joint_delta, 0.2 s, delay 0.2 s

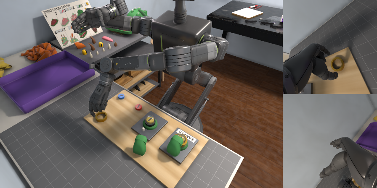R joints 111 52 -61 132 -141 88 -25, 511 -156 435, 77 63 -10, 63 -77 -1, 96, tips 15 -12 123, 21 106 124, 4 106 125, -13 107 122, -28 104 102. L joints 116 -1 -113 75 74 -70 92, 601 -67 71, -2 0 -100, -99 -17 2, 47, tips 15 -4 124, 15 -89 125, 6 -43 74, -10 -40 66, -21 -39 60. Torso joints 178. Base. Camera 934 515 733, -55 -50 -67, -66 75 -2

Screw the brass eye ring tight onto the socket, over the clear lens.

R500501500500500499500500 L486494494494485507510499t500501500i500500500m500500499r500500500l500500500 B500500500
